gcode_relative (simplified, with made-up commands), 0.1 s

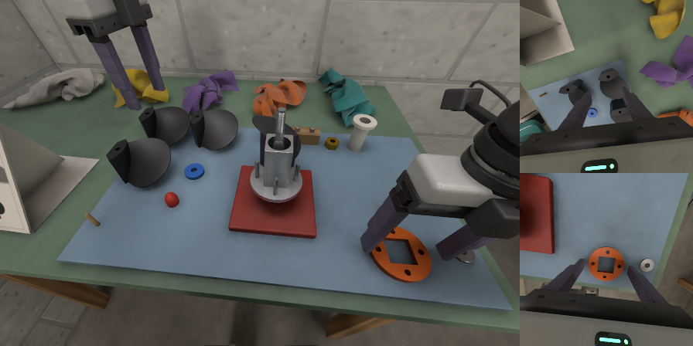R 281 -223 43, 0 0 -100, -10 -99 0, 104. L 564 235 141, -1 0 -100, 96 -27 -1, 72. Base. Head 0 48. Camera 149 0 355, 67 0 -74, 0 -100 0

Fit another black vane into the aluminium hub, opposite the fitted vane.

T2 G91 G1 X3.5 Y7.1 Z-10.4 A-0.3 B-0.4 C2.2 S72.2
